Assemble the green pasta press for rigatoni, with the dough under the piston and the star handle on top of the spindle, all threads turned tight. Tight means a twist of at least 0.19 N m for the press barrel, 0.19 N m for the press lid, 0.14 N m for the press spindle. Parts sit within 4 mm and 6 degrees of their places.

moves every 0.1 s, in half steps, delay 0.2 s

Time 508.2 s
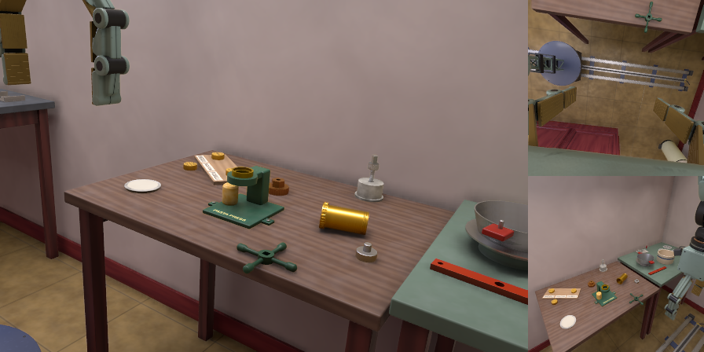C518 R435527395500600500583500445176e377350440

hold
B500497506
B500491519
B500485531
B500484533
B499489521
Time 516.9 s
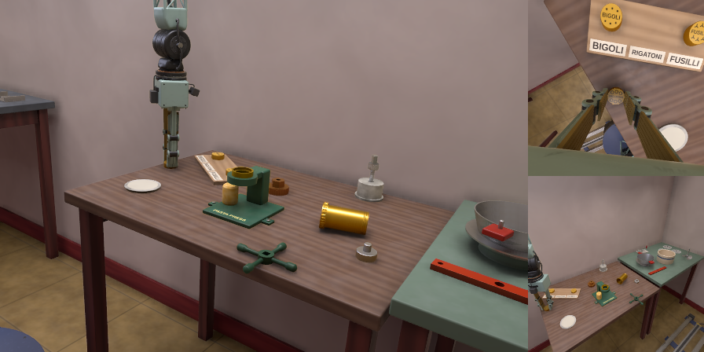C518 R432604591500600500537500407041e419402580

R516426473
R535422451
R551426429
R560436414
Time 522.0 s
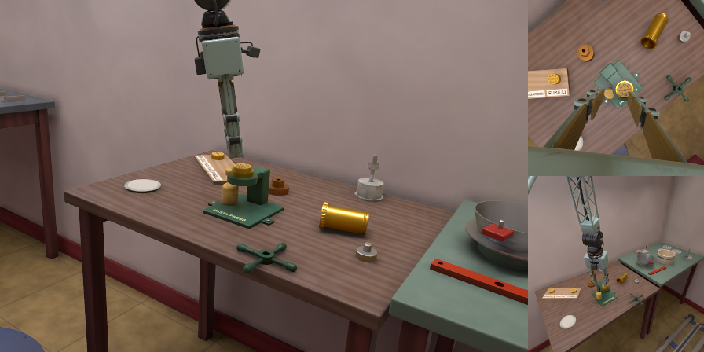C518 R485569512519598503513500401062e429375506

R481516517499522483500
R475532522497532475500
R471544524495540469500
R477556517492542468500
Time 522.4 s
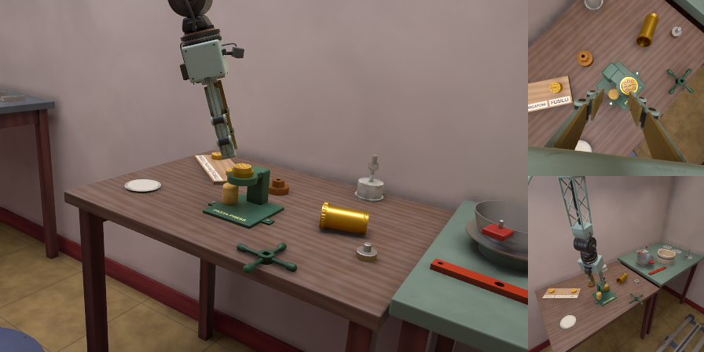C518 R481571515528596501501501400062e429376512

R483564510490538469500
R491560504491524480500
R496544502
R500524500499502498500
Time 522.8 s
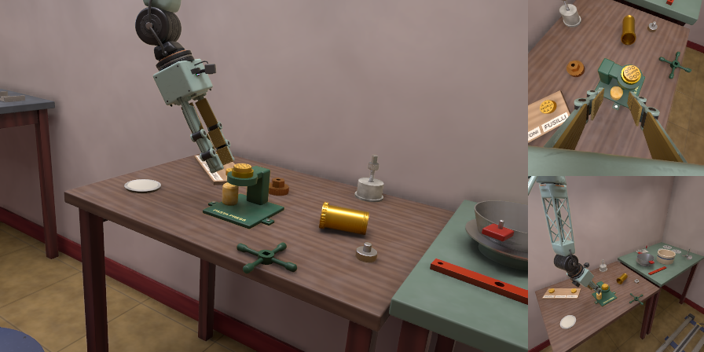C518 R476583519549586485469501405062e438392533

hold
hold
R507514497
R517530494
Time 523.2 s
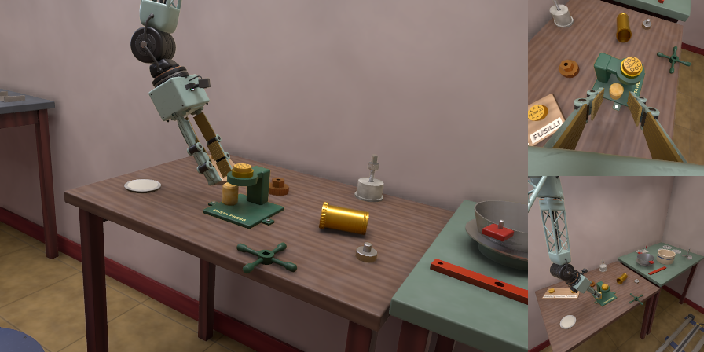C518 R476589519551584481465500406062e441400538

R521536493
R521532493500500500500
R516528493
R513522494500500500474
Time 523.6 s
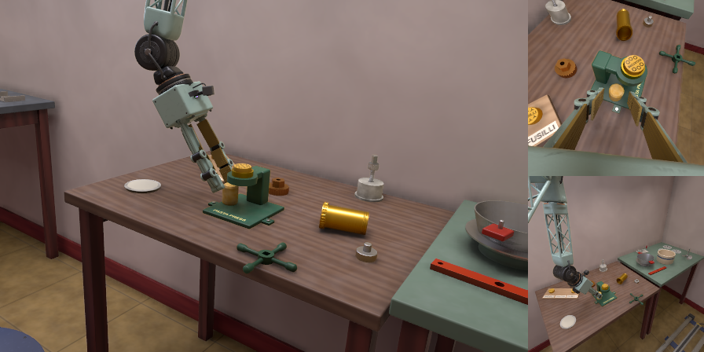C518 R478594518551584481465500406062e445405537

R507510497
R502504499
hold
hold
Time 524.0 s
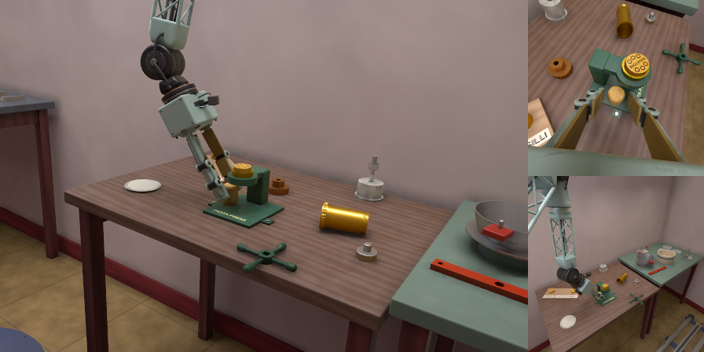C518 R481599517551584481465500406057e448410536

hold
R498498501
R486486502
R471472504
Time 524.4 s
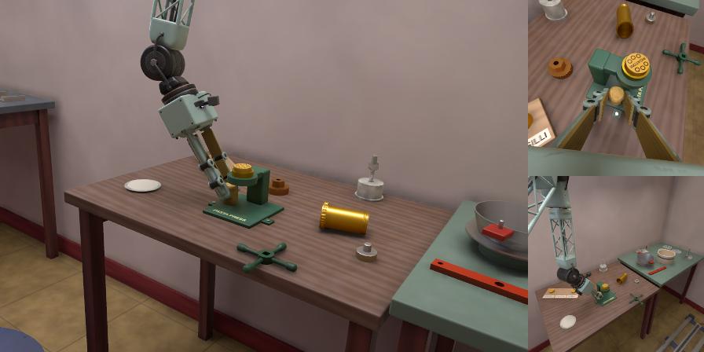C518 R481599517551584481465500406038e448410536

R466468507500500500497
R470466507500500500496
R485446505500500500509
R496420500498500501490
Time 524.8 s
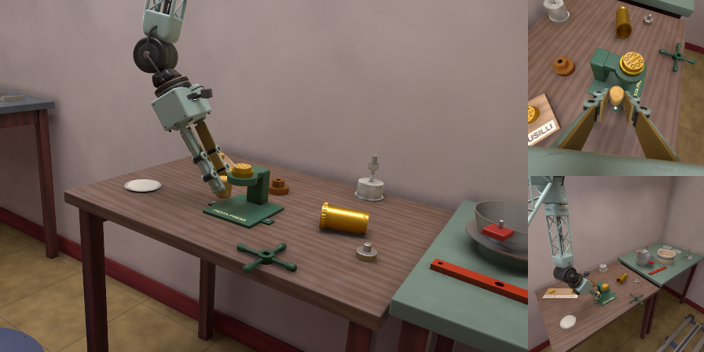C518 R476594518551584481465500406037e445406538

R505398496499500503510
R510390493
R516388486
R521398484
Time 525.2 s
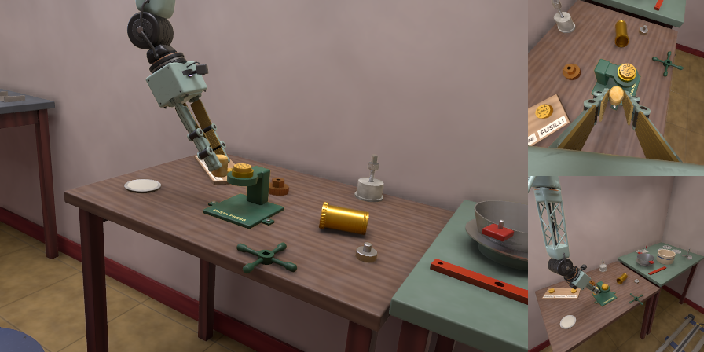C518 R474578518551584481466500406036e434389535

R531426477
R540460471499502498490
R548506465
R544538467
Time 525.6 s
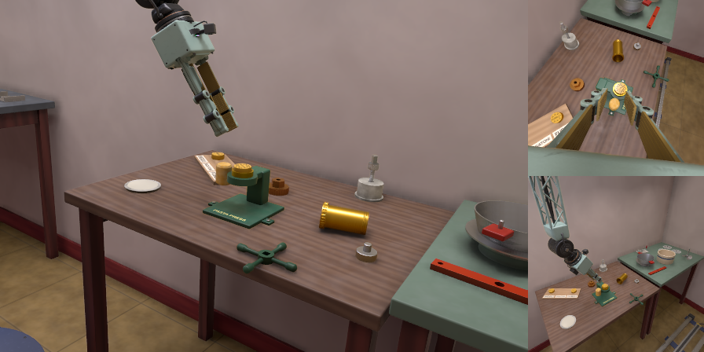C518 R479556515550584481466500406045e419368525

R533550476
R518546487
R506538495
R502530499
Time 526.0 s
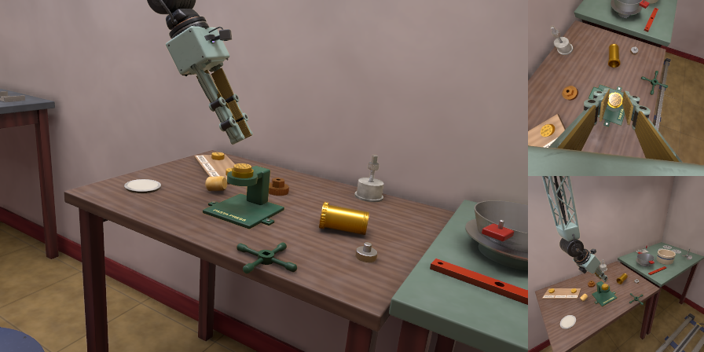C518 R488562508550584481465500406035e426374520

R500514500
hold
hold
hold
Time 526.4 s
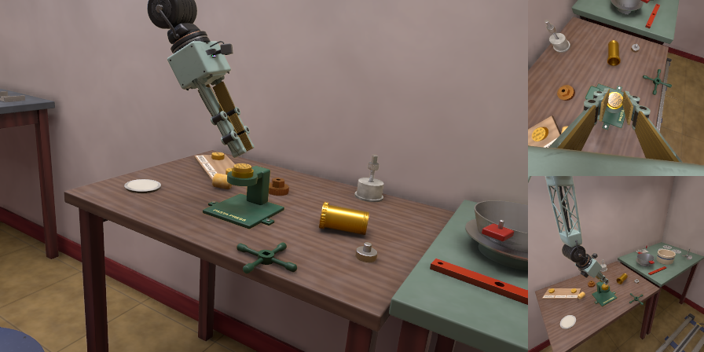C518 R489568507551584481465500406035e431380520

R495500524510494513520
R492500545520490526500
R488498556525488535500
R488502560526488539500
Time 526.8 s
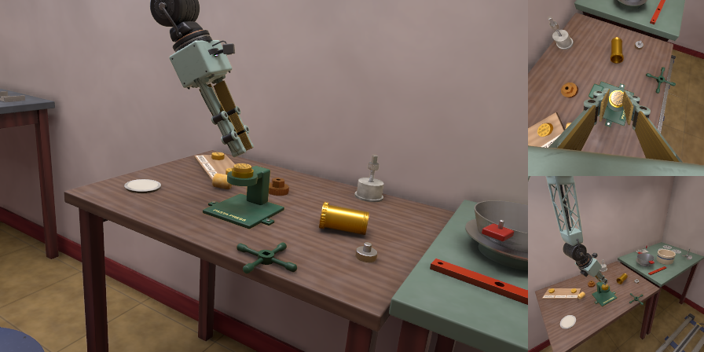C518 R488568511546587486467502406041e430379519

R489504562526486543500
R489506564527486545500
R493506567526486548500
R494512569526484548500
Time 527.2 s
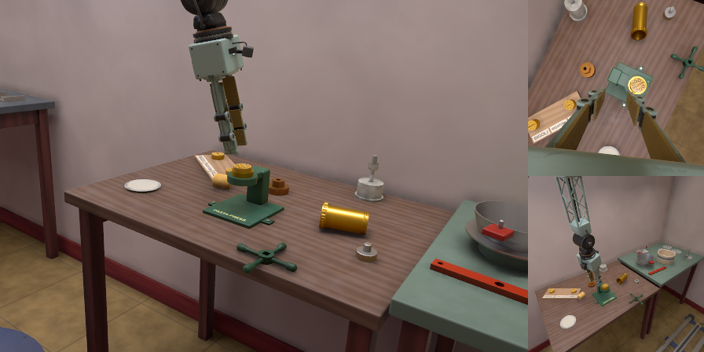C518 R484570523520598505473510404055e429375514

R489526562526484548500
R488536556524486548500
R489542549523488547500
R492548536521488541500
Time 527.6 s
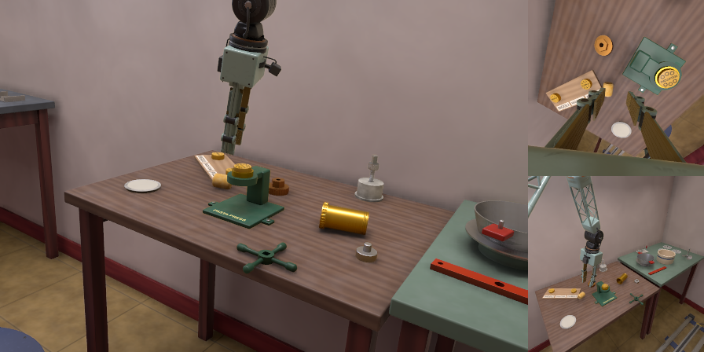C518 R482574537484597519479516403055e438386512

R494552525519488537500
R496548515512492527500
R499540507507498515500
R497522503
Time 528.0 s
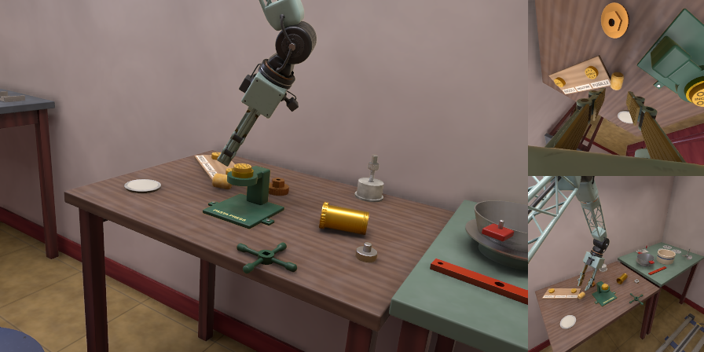C518 R481583544457586526483521404055e453411513

R498510501
hold
hold
R502520504
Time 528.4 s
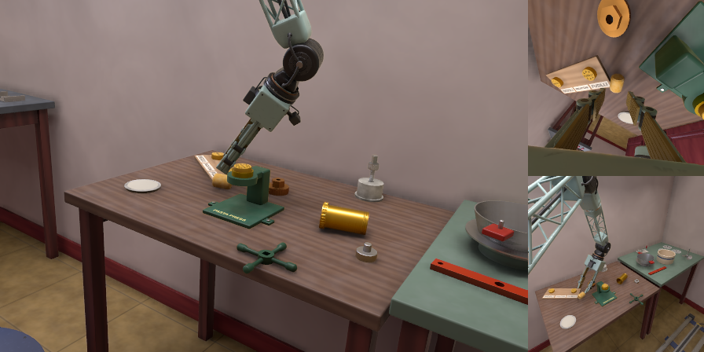C518 R480588545451582528482522404055e458420513

R501538508
R503550512
R503546512502502499500
R501540508
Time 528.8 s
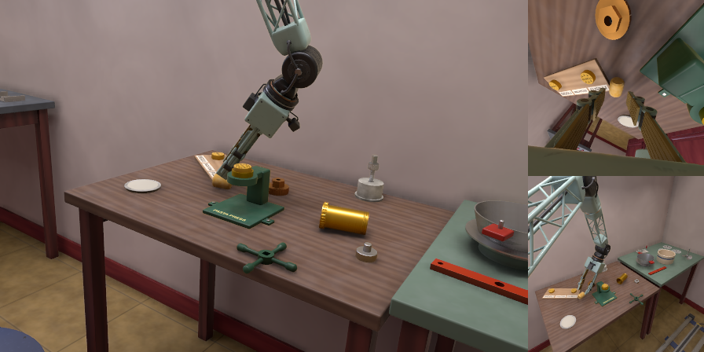C518 R481594546451582528482522404055e459423513

R501528506
R502514504
hold
hold
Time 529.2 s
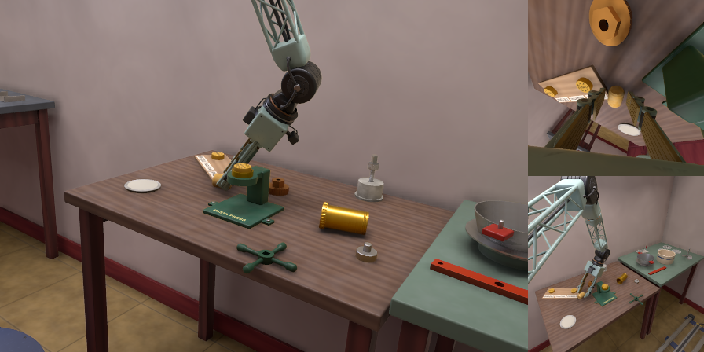C518 R481602548451582529481523404055e462431514

R500498500499500498480
R500500500
hold
hold
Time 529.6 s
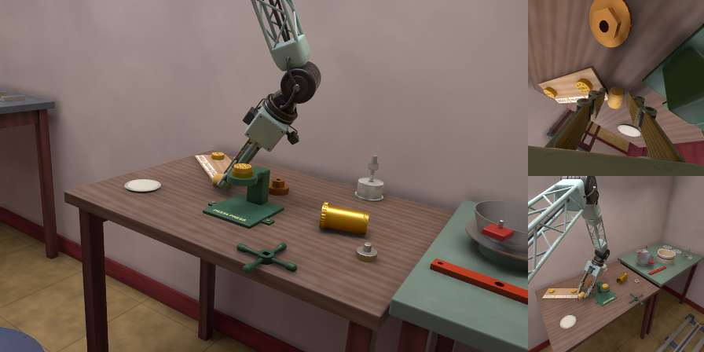C518 R481601548452583529481523404055e462431515

hold
hold
R500498500
R500484500
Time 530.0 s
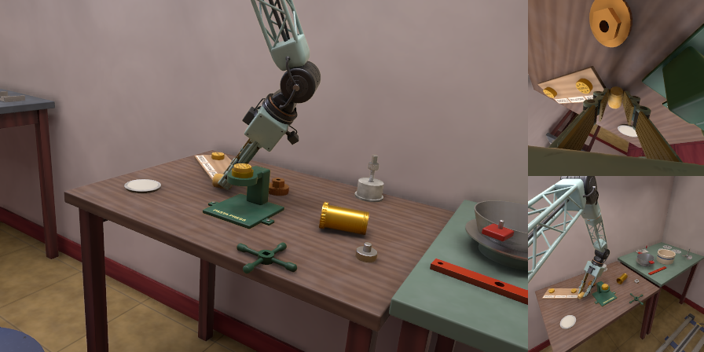C518 R481602548452583529482523404037e462430515

R500470500
R500464500
R500470500
R500482500
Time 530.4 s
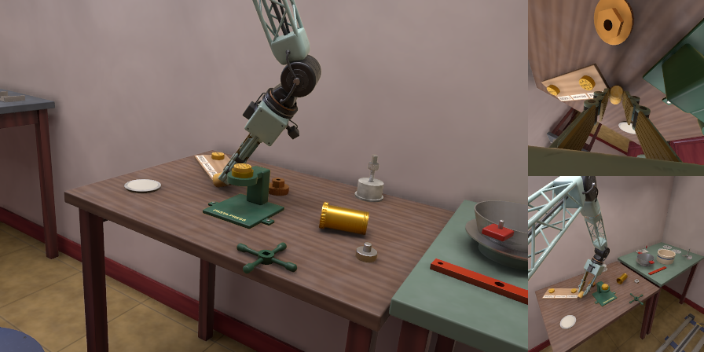C518 R481597548452583529482523404036e461428515

R500494500
hold
hold
R500500500501500502526
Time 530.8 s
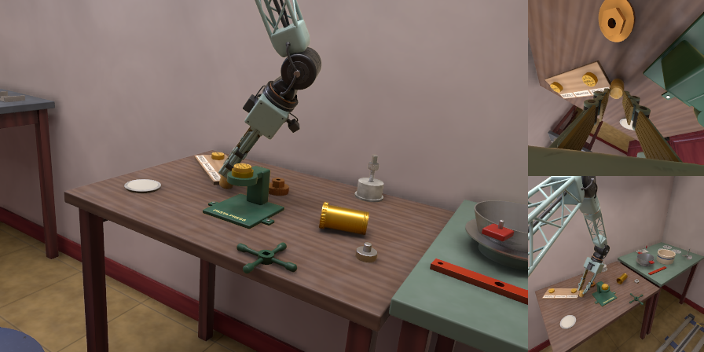C518 R481594548452583529481523404036e459424514

hold
hold
hold
hold
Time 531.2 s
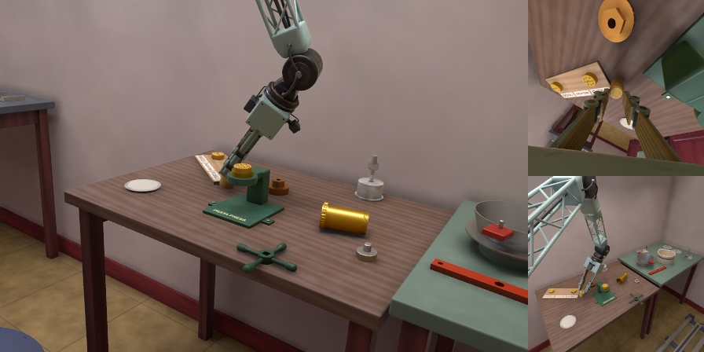C518 R481594548451582529481523404039e460425514

hold
R500500500498500496500
R497498503492500486500
R494494507485500476500
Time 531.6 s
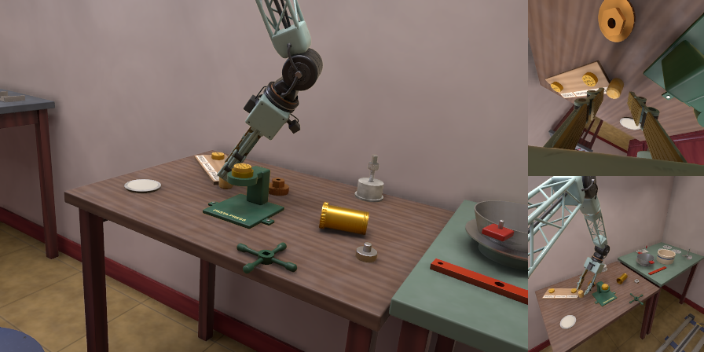C518 R481594548452583529481523404062e460425514

R492490510479500468500
R493488510476500462500
R492486512475500459500
R492486510473498460500
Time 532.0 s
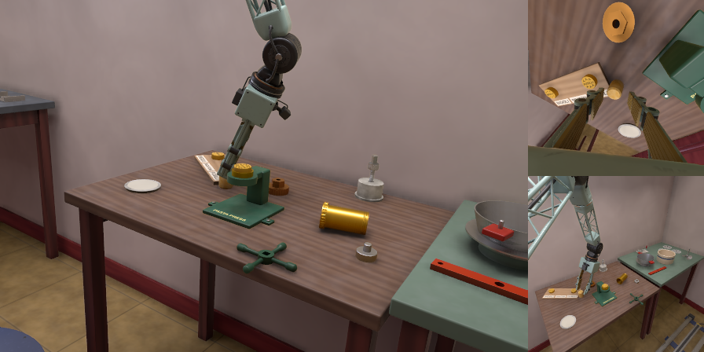C518 R480593549465591522484517403062e454413520

R493488510475498465500
R496490511481500471500
R499494507488500483500
hold
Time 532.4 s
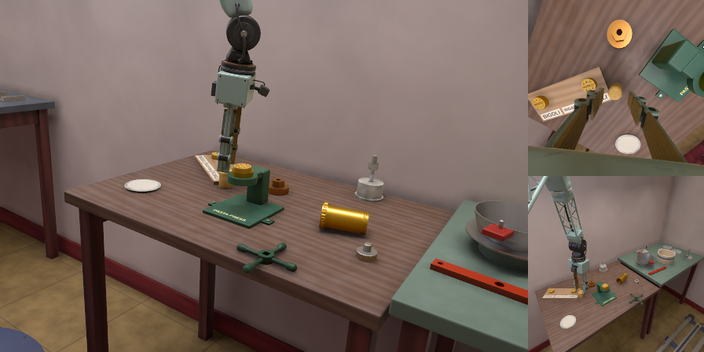C518 R478590551495600504487503401062e441398533

hold
hold
R498516501
R500532500
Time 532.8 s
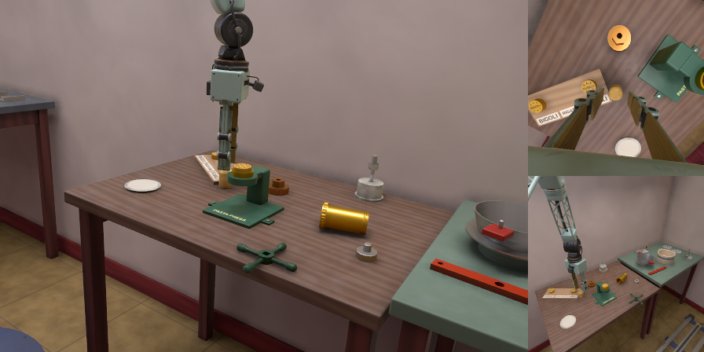C518 R479590552500600500487500401062e438395537

R500538500
R502534499
R503530501
R500524500
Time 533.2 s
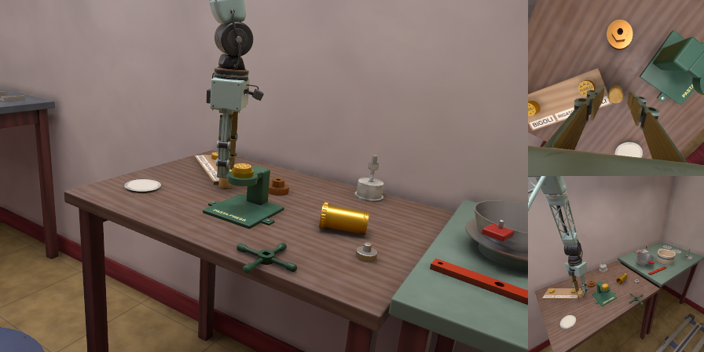C518 R478596552499600500487500401062e441400539

R498512501
hold
R500500500
R500500500500500500472
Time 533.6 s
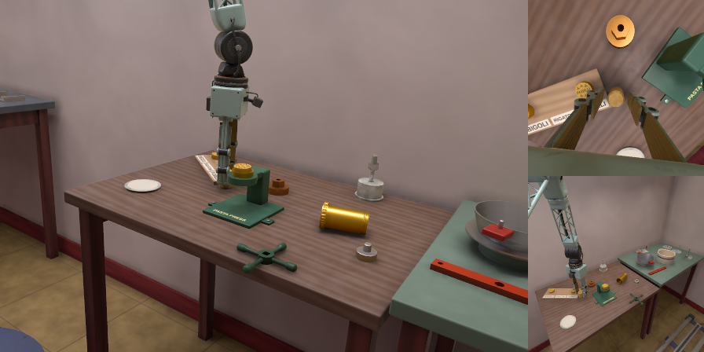C518 R478601552499600500487500401062e443404539

hold
hold
hold
hold
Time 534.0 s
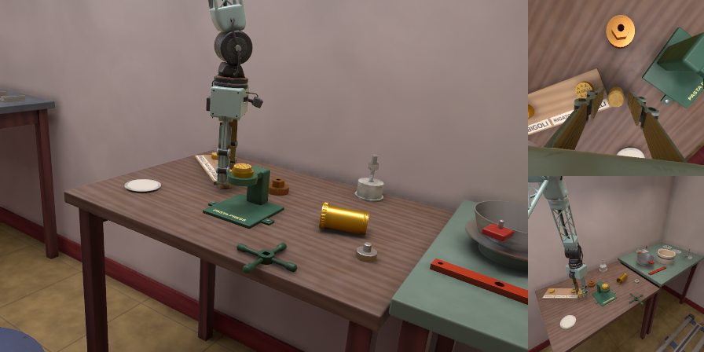C518 R478601552499600500487500401059e443404540

hold
hold
hold
hold
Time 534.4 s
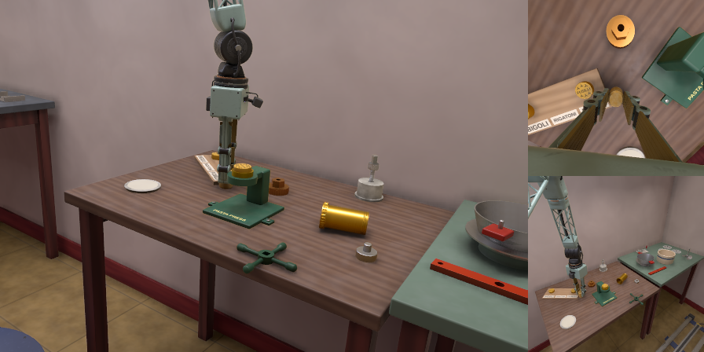C518 R478601552499600500487500401036e443404540

R502476499
R501450497
R503422483
R509408467
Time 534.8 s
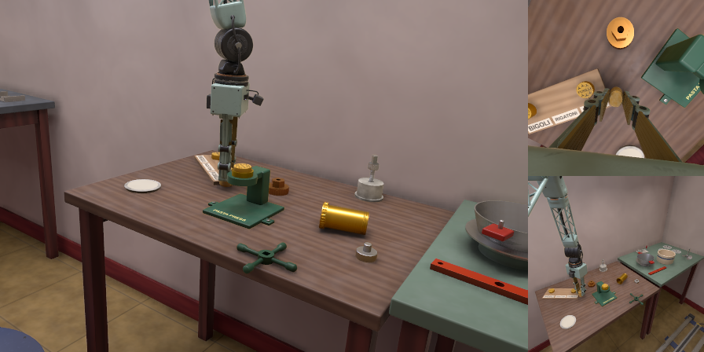C518 R479597552500600500487500401035e443403539

R515404445
R518410428
R523422415
R526430407499500503500
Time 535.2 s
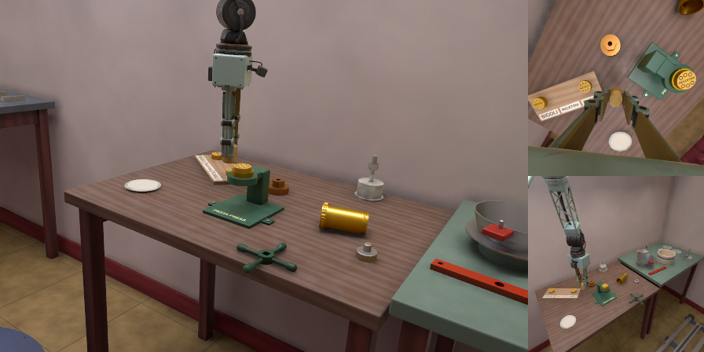C518 R481577543500600501487501401035e435387531

R530442401
R529454399
R527470404497500503500
R522488418
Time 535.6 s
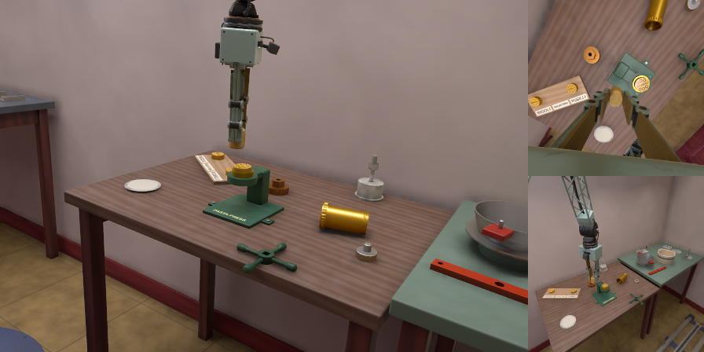C518 R487563523500600501487501401035e430377514

R516514444
R508532470
R503536488
R501528497
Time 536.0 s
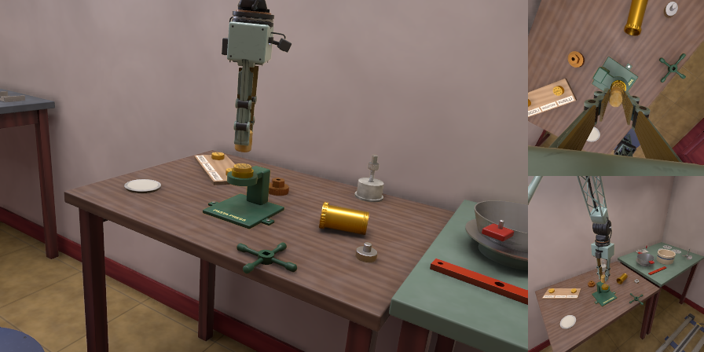C518 R491562507498600501487501401035e431376502

R498512501
hold
R500500500
hold
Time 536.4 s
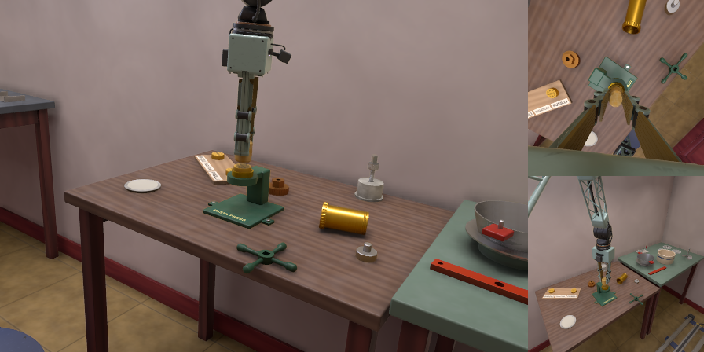C518 R491567507498600500487500401035e434380502

R500502500
R500506500
R500512500
R500516500
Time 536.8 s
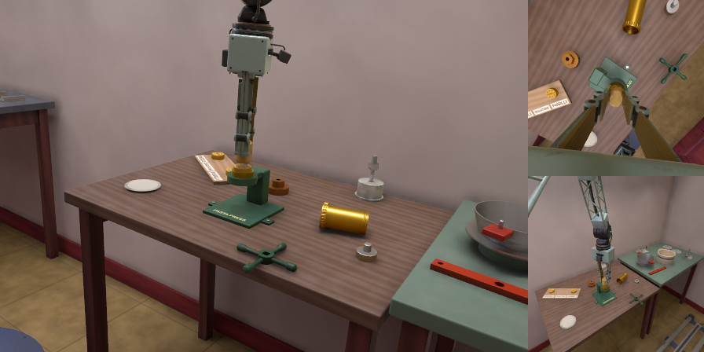C518 R491567506498600500487500401035e434380502

R499514498
hold
R500502500
hold
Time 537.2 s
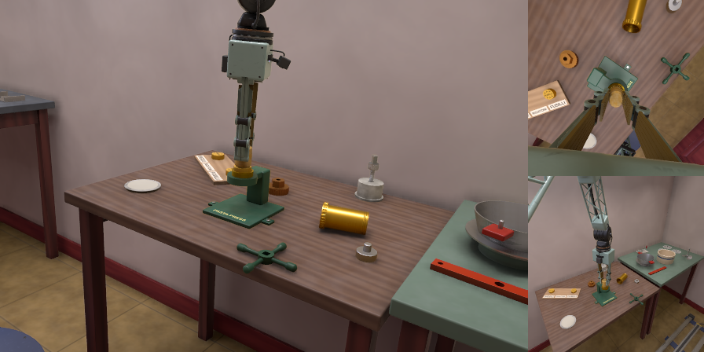C518 R491570506498600500487500401035e436382502

hold
R500500500500500500521
hold
hold
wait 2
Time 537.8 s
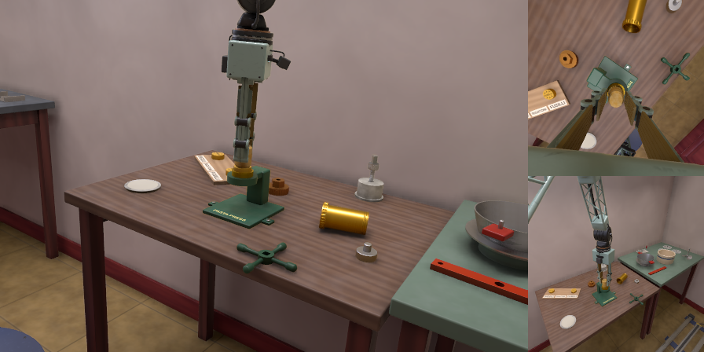C518 R491570506498600500487500401052e436382502

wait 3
R500476500
R503450501
R506436499
R522446495501500502522
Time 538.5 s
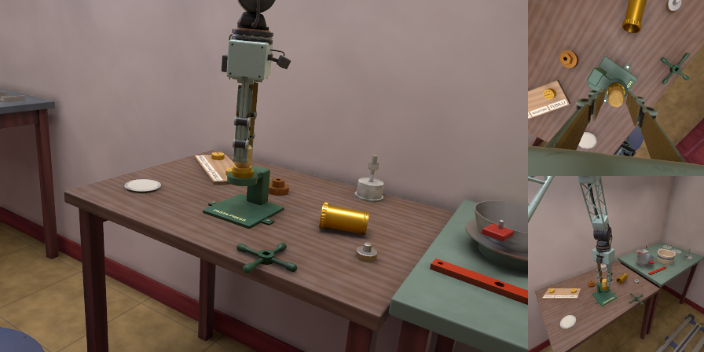C518 R491569506498600500487500401056e435381502

R555464486501502508500
R589484477502504514500
R613510473501504517500
R620522470503504516500
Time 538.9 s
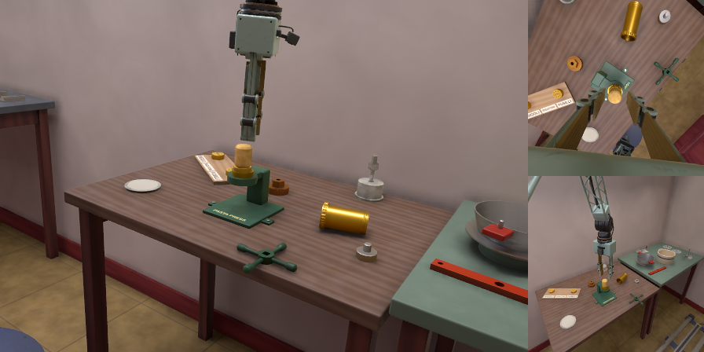C518 R495557506498600500487500401056e431376500

R613532473504504514500
R605536475503504512500
R593540478501504508500
R585542479501504508500
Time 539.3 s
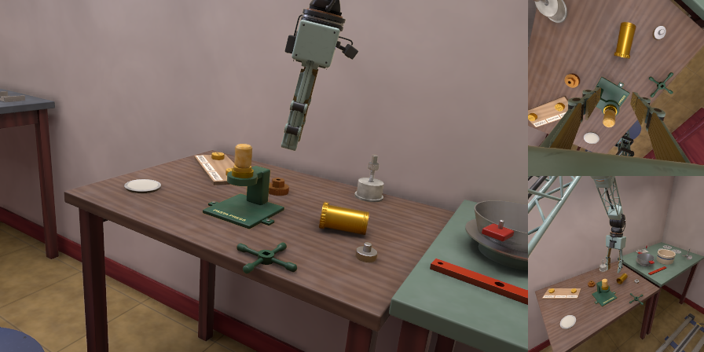C518 R519558500484599502484500401078e448398495

R579542482502502505500
R570544484502502505500
R555542486502502504500
R549544487502502504500
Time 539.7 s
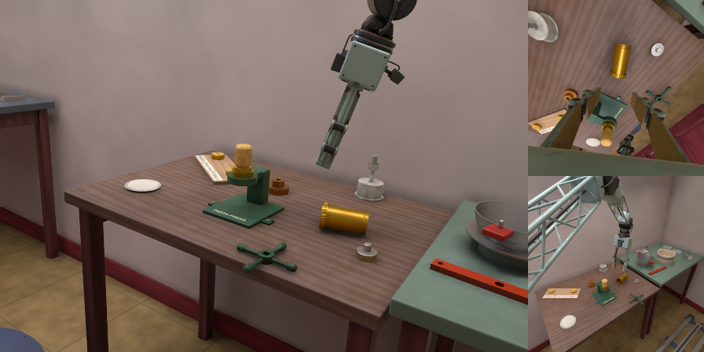C518 R540567495473596505481500402078e461425491

R547542488502502504500
R543552489502502504500
R534564493502502504500
R524566496
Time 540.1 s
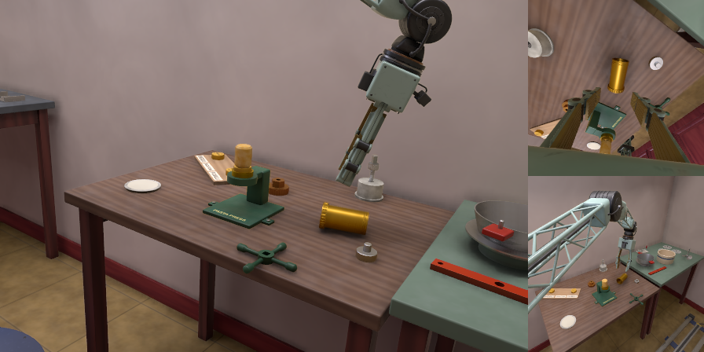C518 R552575492468595506480500402078e469451489

R512556497
R502536499
hold
R501504502
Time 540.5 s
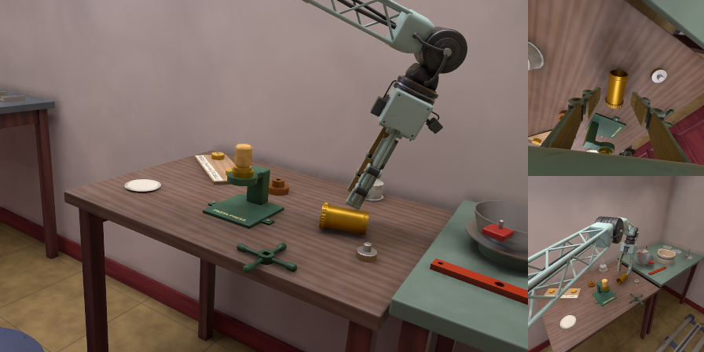C518 R557587491466594507479500402078e473475488

hold
hold
R502520499
R502540499
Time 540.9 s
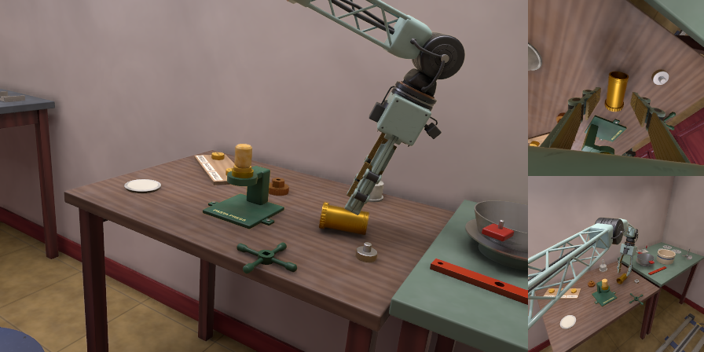C518 R557589491466594507479500402078e473475488

R500554500
R498550501
R502542499
R502532499500500500465
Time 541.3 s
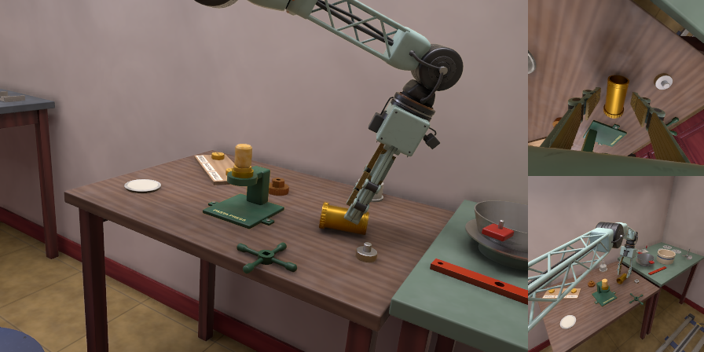C518 R557596491466594507479500402078e473482488

R500516500
hold
R500498500
hold
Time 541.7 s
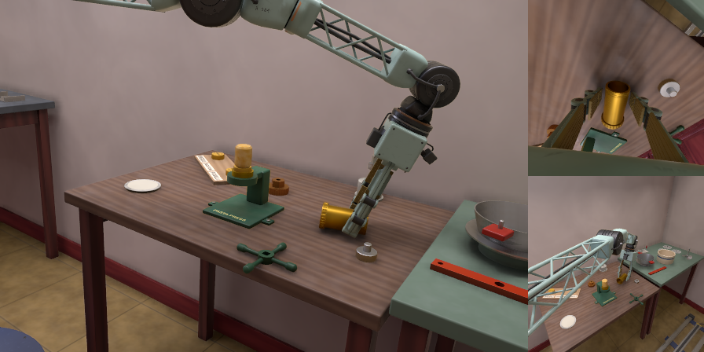C518 R557603491466594507479500402063e473489488

hold
R500496500
R500476500
R500454500499500498500
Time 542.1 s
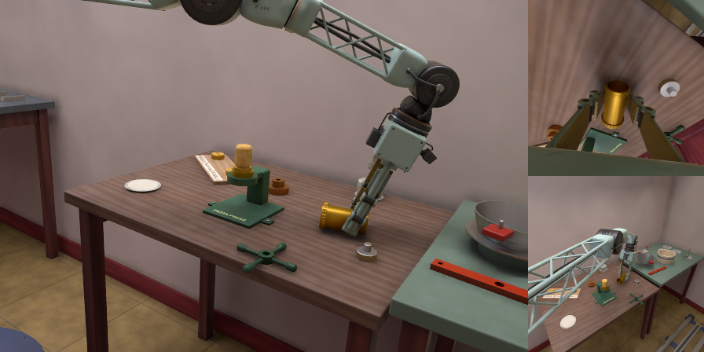C518 R557603491466594507479500402052e473489488

R500444500499492494500
R498448501498484490500
R495452502497482488500
R494452501496482486500
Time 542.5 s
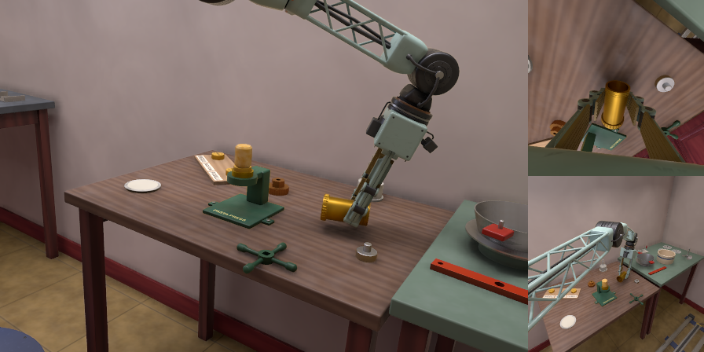C518 R557596491469595507481501402052e473476488

R491456500500478485500
R486458502501472482500
R482458504500470480500
R480456505502470479500
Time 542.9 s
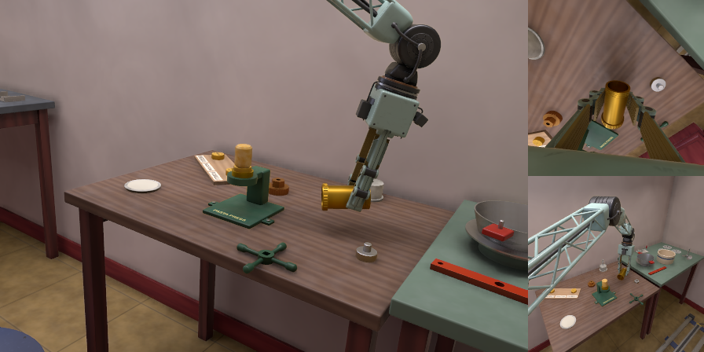C518 R556588491479598501496500400052e469449491

R476454504504466479500
R472452506507462477500
R470452507508462479500
R470458507510466482500
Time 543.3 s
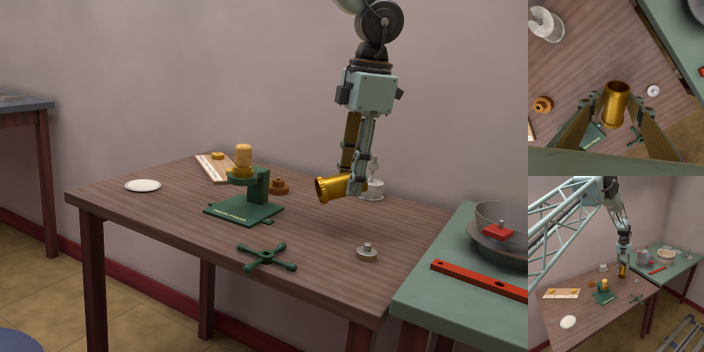C518 R551580492498600499521500402052e460422492

R472466506510468484500
R474468505511470486500
R476470504512472488500
R478474505513476490500
